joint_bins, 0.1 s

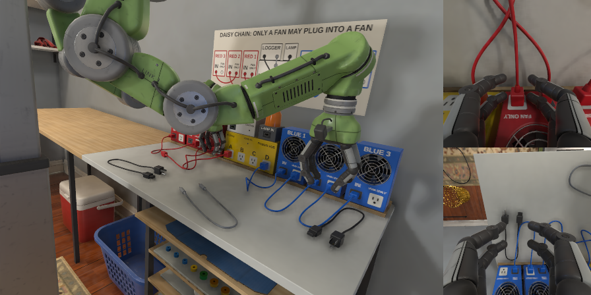R joints 44 -24 74 68 120 152 -16, 370 -456 153, 9 0 -100, 0 100 0, 36, tips 18 -26 146, 18 26 147, -18 26 147, -18 -26 146. L joints -11 14 34 52 142 110 64, 612 102 47, 17 1 -99, 3 100 1, 35, tips 18 25 147, 18 -26 146, -18 -25 147, -18 26 147. Torso joints 755. Base. Camera -188 -612 344, 74 62 -26, 65 -75 9

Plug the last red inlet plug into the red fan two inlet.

128 128 128 128 128 128 128 73 128 128 128 128 128 128 128 128 128 128 128 128 128 123 133 132 125 135 125 69 128 128 128 128 128 128 128 128 128 128 128 128 128 128 128 128
